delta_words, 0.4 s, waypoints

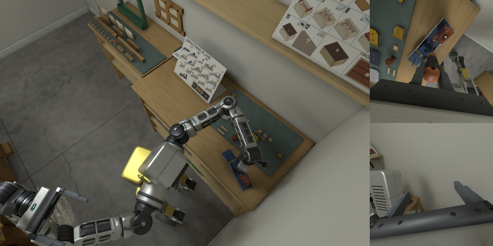R -367 638 31, 92 24 -31, -30 -7 -95, 110. L 223 1131 328, -9 99 7, -56 1 -83, 31. Base. Camera 1321, -6 88 46, 100 7 0

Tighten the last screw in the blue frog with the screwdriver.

R down 1 away 1 tipleft 1 L ccw 53 close 31 B500500500
